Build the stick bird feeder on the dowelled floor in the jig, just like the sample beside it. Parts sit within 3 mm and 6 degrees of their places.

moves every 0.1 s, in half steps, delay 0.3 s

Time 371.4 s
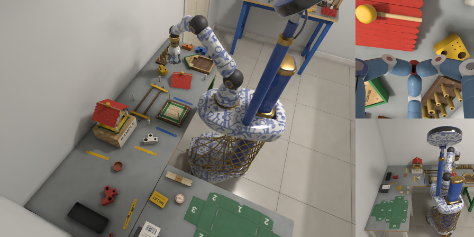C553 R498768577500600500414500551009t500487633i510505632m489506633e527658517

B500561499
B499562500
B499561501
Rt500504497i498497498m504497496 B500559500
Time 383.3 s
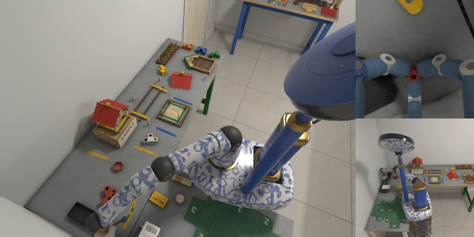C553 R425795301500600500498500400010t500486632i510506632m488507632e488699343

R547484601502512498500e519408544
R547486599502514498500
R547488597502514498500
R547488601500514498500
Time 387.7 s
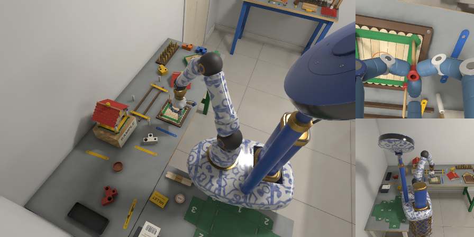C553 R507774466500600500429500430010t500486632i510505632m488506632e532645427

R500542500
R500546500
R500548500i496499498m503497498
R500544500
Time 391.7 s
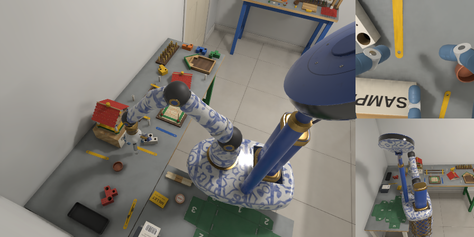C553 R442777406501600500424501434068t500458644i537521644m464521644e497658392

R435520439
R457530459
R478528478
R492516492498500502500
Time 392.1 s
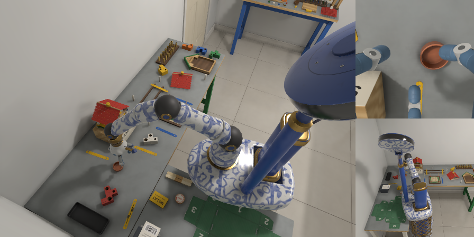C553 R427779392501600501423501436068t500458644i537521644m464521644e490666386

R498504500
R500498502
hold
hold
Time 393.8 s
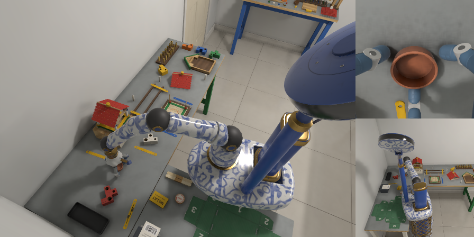C553 R421796387500600500423500436068t500458644i537521644m464520644e483680384

Ri496498494m504498494
Rt500502498i496497496m504498496
Rt500502500i499499500m501500500
Rt500501503i497498500m504498500
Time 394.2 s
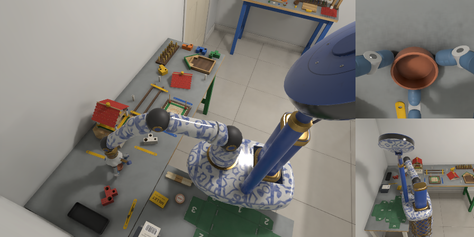C553 R421796387500600500423500436055t500464637i530518637m469517636e482680384

Rt500502503i495498500m505497500
Rt500503500i493497496m507496496
R500496500t500505496
R500488500m506498497
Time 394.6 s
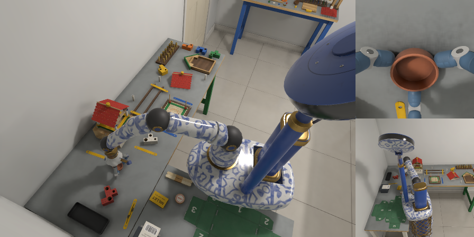C553 R421796387500600500423500436052t500465638i529516634m471516634e482680384

R506476504500502500500i495498498m505498498
R512460512500504500500
R532454530500506500500
R559464551500510500500
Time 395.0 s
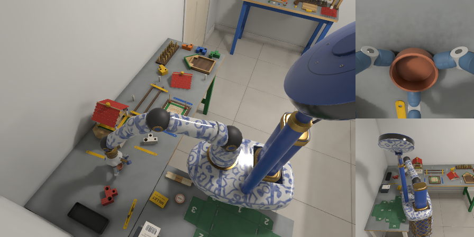C553 R421795387500600500423500436050t500466637i528516633m472516633e483678384

R579474567500514500500
R583478573500514500500
R583478573500514498500
R583480573500514498500
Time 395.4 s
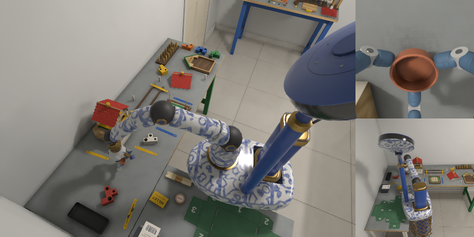C553 R430787395499600500419499441051t500466636i528516633m472516633e490666389

R583480575500514498500
R581480577500514498500e540464531
R577480579500514498500
R573480583500514498500
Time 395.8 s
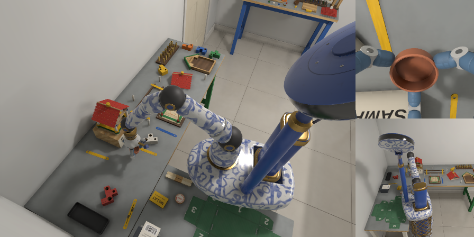C553 R448782411499600500413499450051t500466636i528516633m472516633e500655397

R571480587500514498500
R569480589500512498500
R563478589502512500500
R561478591502514500500
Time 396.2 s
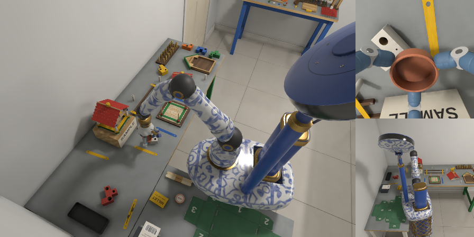C553 R465778428499600499409499459051t500466636i528516633m472516633e509649405

R557480595500514498500
R553480599500514498500
R549480599500514500500
R549480599500514500500
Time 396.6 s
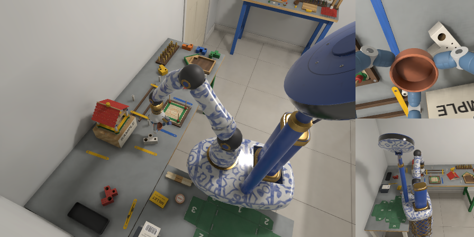C553 R477774444499600500406499467051t500466636i528516633m472516633e515647412

R549482599502514500500
R549484599502514500500
R545504589500514500500
R537540573500514500500
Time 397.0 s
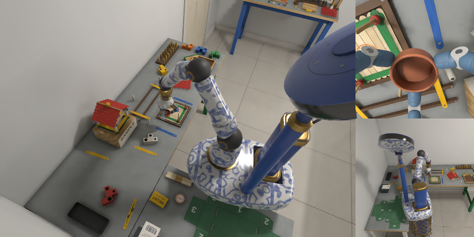C553 R489770465499600499403499477051t500466636i528516633m472516633e522647421

R523564550502512500500
R508566522502510500500
R502548504
R500522498
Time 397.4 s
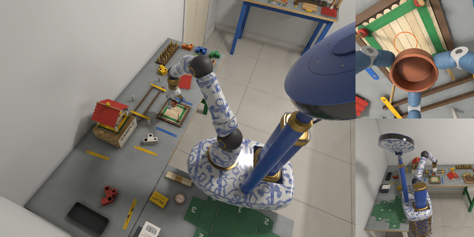C553 R498772484499600499401499487051t500466636i528516633m472516633e524653431

R500504498500502500500
hold
hold
R498518500
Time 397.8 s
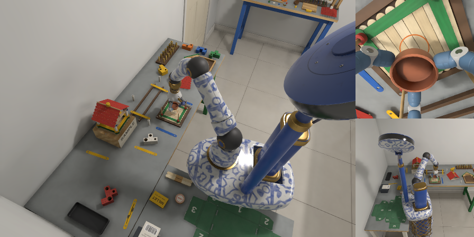C553 R500782487499600499400499492051t500466636i528516633m472516633e522659437

R498536500
R500546500
R500546500
R500538500
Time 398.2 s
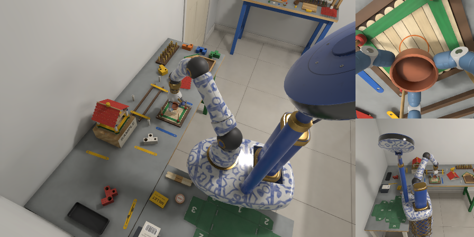C553 R500783486500600499400499493051t500466636i528516633m472516633e522660437

R500526500e490516506
R502512498e492508500
hold
R500500500
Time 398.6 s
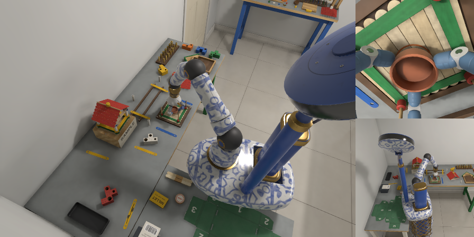C553 R499793487500600499400500492051t500466636i528516633m472516633e520665441

hold
Rt500504497i496498499m503498499
R500498500t500501500i499499500m501499500
R500494500t500499501i500500501m500500501
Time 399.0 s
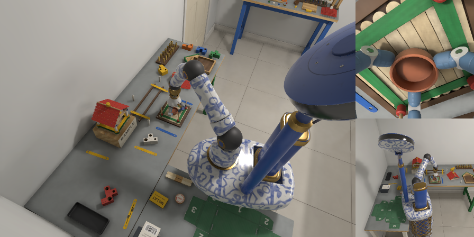C553 R500794487500600499400500492050t500466636i528516633m472516633e519667441

R500492500i501501502m499501502
R500494500t500498503i502501503m499501503
R500494500t500497504i502501503m498501503
R500492500t500495506i505503507m495503507
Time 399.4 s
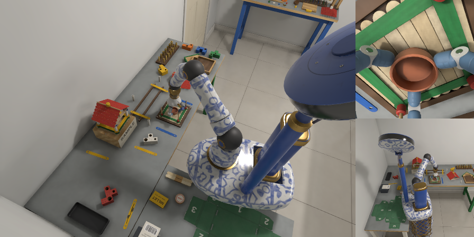C553 R500794487500600499400499492053t500464637i529517634m471516634e519666441

R500484498t500496505i505503508m494504508
R500476498
R500462500
R500446502
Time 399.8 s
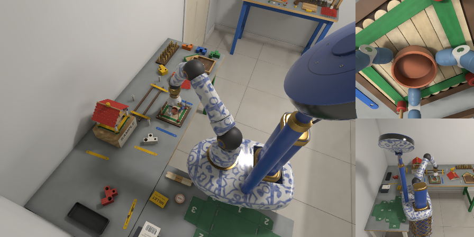C553 R499792487499600499400499493063t500460642i534519640m466519640e519665440

R500428500
R500414500t500499500
R502422500
R502444500
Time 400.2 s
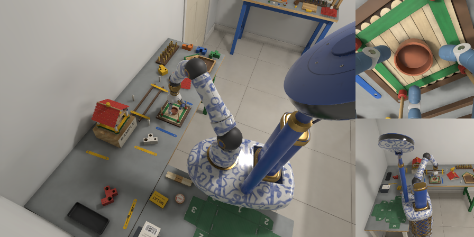C553 R499783486499600499400499493068t500459644i536521644m463521644e522658436

R500470500
hold
hold
hold
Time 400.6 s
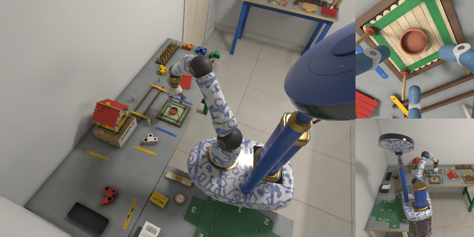C553 R500768486499600499400499493068t500458644i536521644m463521644e525652431

R486484496500488500500t500505495i495498493m505497493
R468472490500476500500t500509491i491495488m510494488
R440478483502464500500t500512490i490495490m510494490
R418494475502458500500t500509493i492495494m509495494
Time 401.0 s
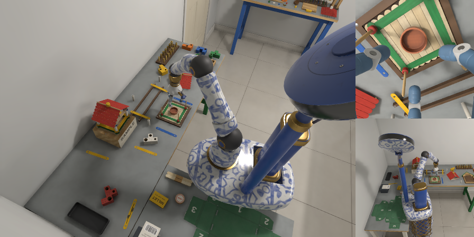C553 R500768486499600499400499493068t500458644i536521644m463521644e525652431

R404504473500454500500i497498498m503499498
R404506471500452500500t500503499i497498500m503498500
R404508471500452502500t500501501i499499500m501499500
R406508471500452502500t500495503i495497498m505497498
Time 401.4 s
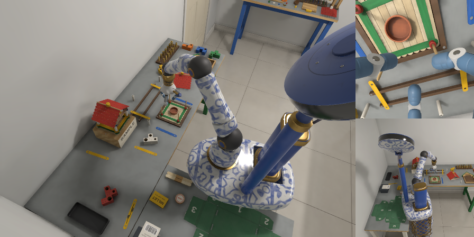C553 R485764483500600500406500465041t500471633i524514633m475514633e520653428

R408514473502452502500t500499501i499500500m501500500
R412526475502454502500t500502498
R432552481500454502500
R456572489500456500500i501500500
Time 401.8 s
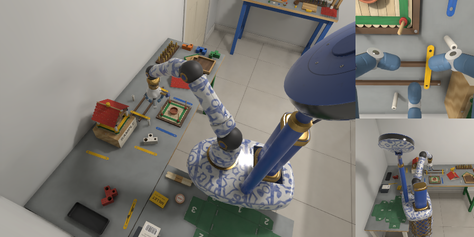C553 R467766478500600499422500438038t500472634i522513632m478513632e514658429

R480570496502464502500
R494552496502474502500
R502528500500486502500
R502510500
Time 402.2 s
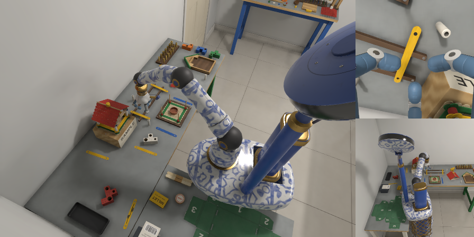C553 R452778473501600499450500413036t500473633i522513633m478513633e505671432

hold
hold
hold
hold
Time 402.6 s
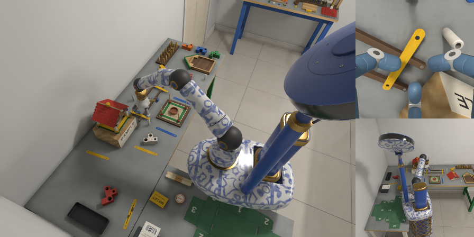C553 R452783473500600500458500409036t500473633i522513632m478513633e504673433

R488518506
R474536512
R470550516500502500500
R474552514502502500500
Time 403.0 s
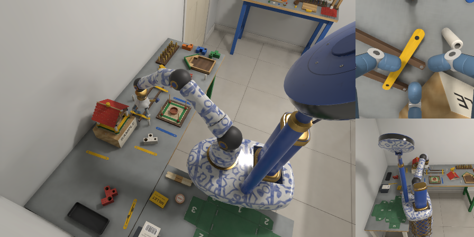C553 R451784474499600500458500409036t500473632i522513632m478513633e504674434

R486544508
R494534502
R500518500
hold
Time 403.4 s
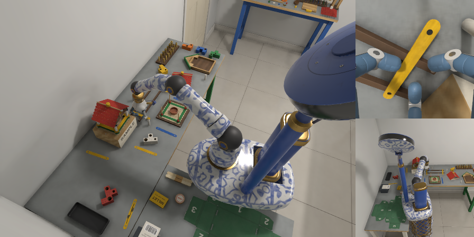C553 R446794476500600500458500409036t500473632i522513632m478513633e500684436

Rt500500501
hold
Rt500502501i498499500m502498500
Rt500504501i496498500m504497500
Rm504497500
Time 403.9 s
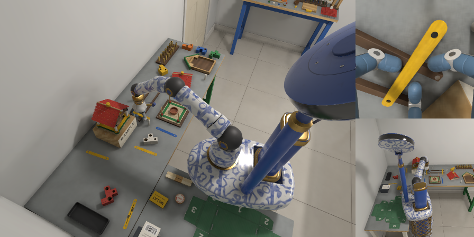C553 R446797477500600501457501410036t500474631i522513632m478513633e499687436

Rt500503501i496498500m505498500
Rt500502501i496498500m505498500
Rt500502501i496498500m505498500
Rt500503501i496497500m504497500
Rt500503501i500500499m504497500
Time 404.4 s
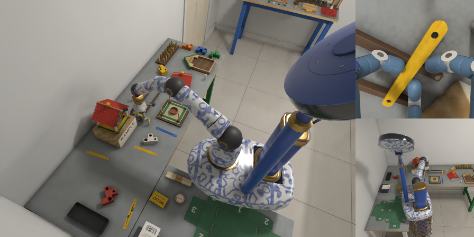C553 R446797477500600501457501410026t500478632i518511632m483510633e499687436

Rt500499501m504497500
Ri500501499m505497499
Rm505496499
Rm504496500
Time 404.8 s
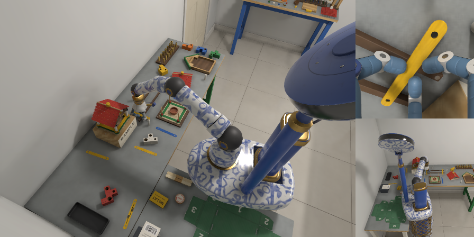C553 R446796477500600501457501409020t500480632i517509633m487508633e499687436

Rm504496500
Rt500502500i499499500m501498499
Rt500504499i496498498m503497497
hold
Ri495498498
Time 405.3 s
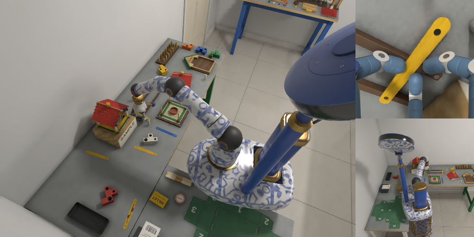C553 R445796477500600501457501410018t500479632i517510633m492506633e499687436

R500498498
R500488498498502500500
R500472500498506500500
R504456502500516500500
R516444506500534500500e508456482
R534436508498552500500
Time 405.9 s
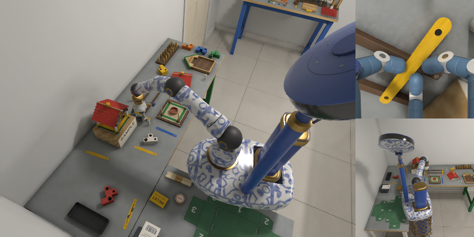C553 R445795476500600500456500410015t500480633i514508631m493507632e499685436

R556436515498566498500
R576442523500574498500
R586448527500578498500
R590450527498578500500
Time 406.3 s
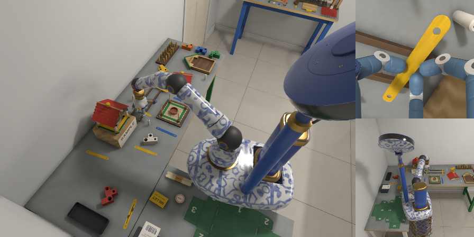C553 R449785477499600500437500422014t500480633i513508631m493507632e501677433

R588452527498578500500
R588454527498578498500
R588466525498576498500
R582484525498572498500
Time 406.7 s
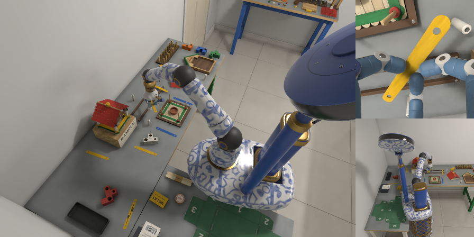C553 R469772483499600500403499475014t500480633i513508631m493507632e512661430

R554514517498558498500
R524536510500544498500
R506530502500524498500
R502510500
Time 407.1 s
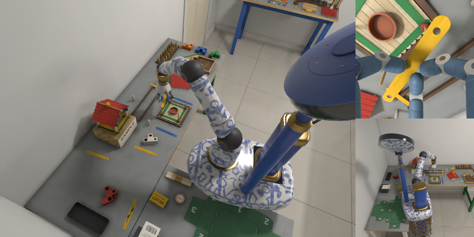C553 R485766488499600500403499524014t500480633i513508631m493507632e516656429

hold
hold
R490502506504498498500
R484504512506498498500
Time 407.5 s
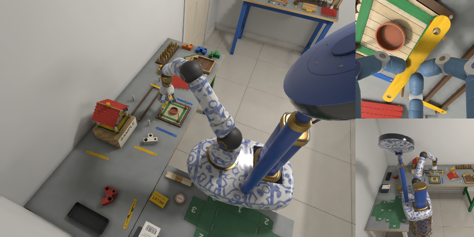C553 R488771489500600500410500543014t500480633i513508631m493507632e515658430

R482506512508498498500
R484506512508498498500
R488506508506500498500
R492508506504500498500
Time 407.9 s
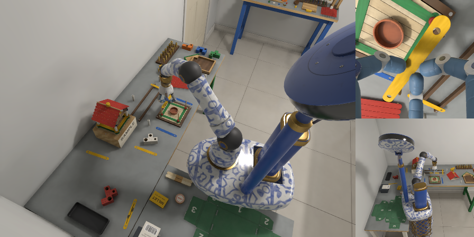C553 R487771490501600502410500543014t500480633i513508631m493507632e514659430

R496508504
R498510502
R500512500
R500514500
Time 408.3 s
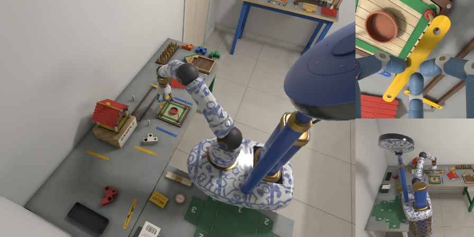C553 R484773492503600506409500542014t500480633i513508631m493507632e511661429

R500522500
R500532500
R500542500
R500548500
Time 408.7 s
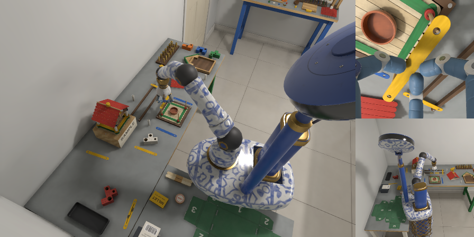C553 R484775492503600507409500542014t500480633i513508631m493507632e510663430

R500548500
R500544500
R500534500
R500526500
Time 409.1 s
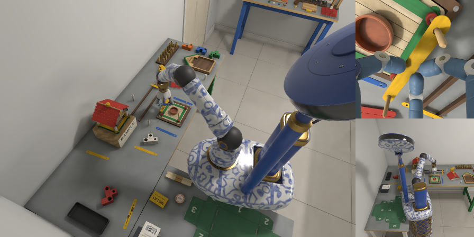C553 R484784492503600506409500542014t500480633i513508631m493507632e508667433

hold
R500504498
hold
hold
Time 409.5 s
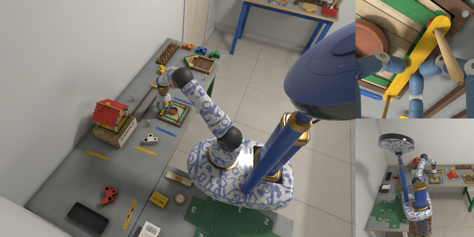C553 R484792493503600506409500542014t500480633i513508631m493507632e507672435

hold
R500500500i500500499
R500498500t500501499i502501500m498499499
Rt500497500i507503501m490503500
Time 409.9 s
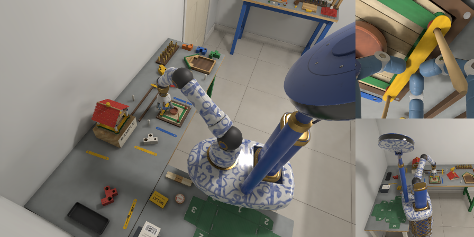C553 R484792492503600507409500542014t500480633i513508631m493507632e507672435

R500492500t500494501i509505502m485506501
R500470500t500494500m486506501
R500444500t500497500m492504501
R500420500i502501500
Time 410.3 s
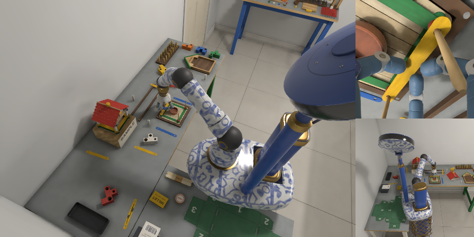C553 R484792492503600507409500542017t500479632i515509631m491507631e507672435

R500408496500504500500e512452466
R492416480498518500500
R479438458498532502500
R467474432498544502500
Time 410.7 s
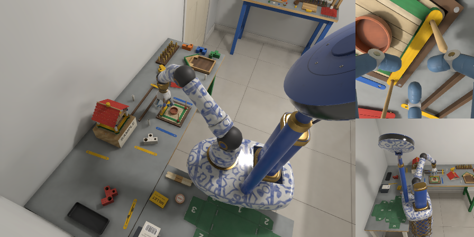C553 R484781492503600507409499542036t500474633i522513633m478513633e509666432

R457504411498554502500
R453522403498556502500
R453526403498556502500
R455526403498556504500
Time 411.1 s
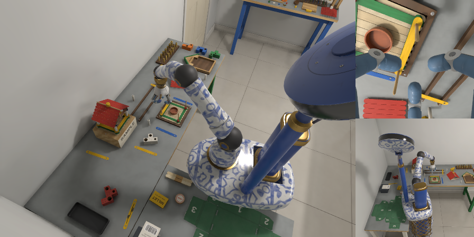C553 R480768484502600506420498560036t500474633i522513633m478513633e509658422

R453528401498556504500
R453528403498556502500
R455528403496556502500
R455526405496556502500
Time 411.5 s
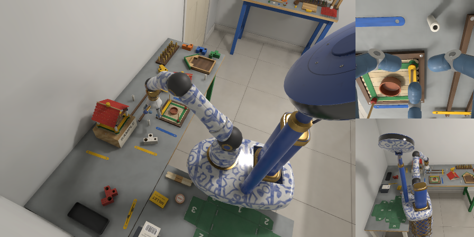C553 R469773463502600504451497587036t500474633i522513633m478513633e502657409

R455526403496556502500
R455526403498556502500
R457526407498554502500
R463522423498544502500e483524442
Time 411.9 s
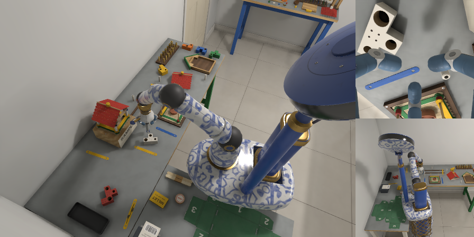C553 R459779443501600502491498600036t500474633i522513633m478513633e495660395

R473514444498534502500e487520456
R486508470498518502500
R496502490
hold
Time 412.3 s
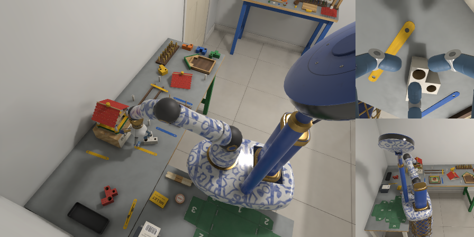C553 R450785423501600501529499596036t500474633i522513633m478513633e491665382

hold
R516522496500500500500
R530544490
R528554492500502500500
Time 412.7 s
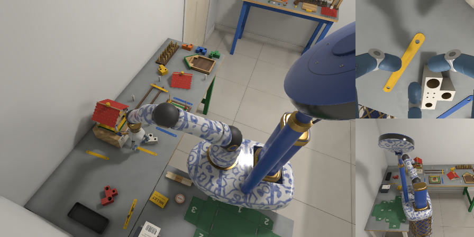C553 R448786420500600500536500593036t500474633i522513633m478513633e490666379

R520552494
R510542498
R504526498
R500510500
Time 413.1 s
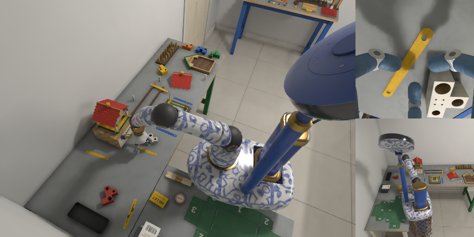C553 R453794418500600500537500593036t500474633i522513633m478513633e488669381

R500504500
hold
hold
Rt500506500i496498501m504498501
